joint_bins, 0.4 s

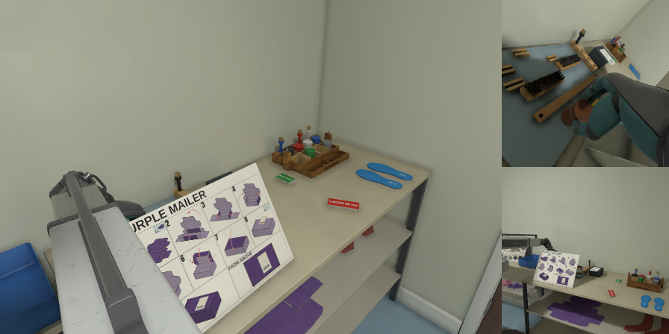R joints 9 82 119 -35 -68 73, 680 -196 125, -1 0 -100, 29 -96 0, 40, tips 15 17 122, 24 72 123, 6 72 123, -8 28 69, -16 30 59. Torso joints 706. Base. Camera -44 27 675, 65 -60 -46, -69 -73 -2

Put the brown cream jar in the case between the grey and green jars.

149 146 148 142 133 83 69 128 130 127 128 127 128 128 127 128 128 128 126 127 129 126 128 128 128 128
